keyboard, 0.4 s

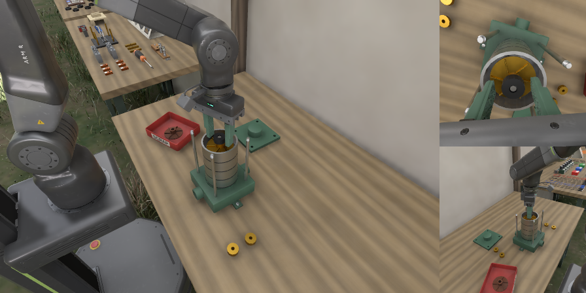R -17 403 452, 0 100 0, -80 0 60, 48. Camera 604, -3 70 72, 100 4 0

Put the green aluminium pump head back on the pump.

> d1 r14 w2 q1 z4
